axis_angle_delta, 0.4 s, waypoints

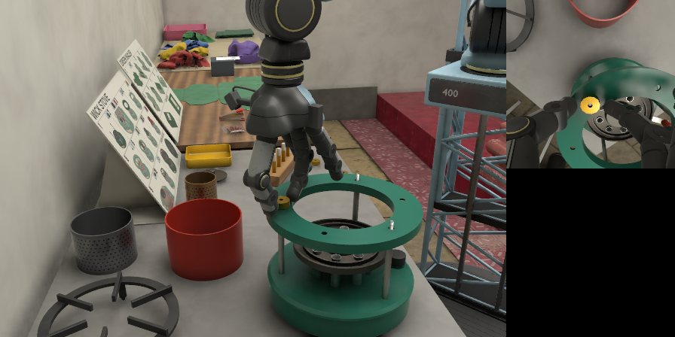R 773 -63 203, 0 0 -100, -100 -7 0, 35, tips 0 -30 176, 30 111 168, 0 28 178, -30 113 167. Base. Camera 1301 381 540, -67 -64 -39, -68 73 -3

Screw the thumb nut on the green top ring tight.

position: 0.0 -0.1 0.7; rotation: -0.01 0.01 1.00 24.2; gripper: 3.6; thumb: 0.0 0.0 0.0; index: 0.0 1.4 -1.1; middle: 0.0 0.0 0.0; ring: 0.0 1.1 -0.9
base: 0.0 0.0 0.0
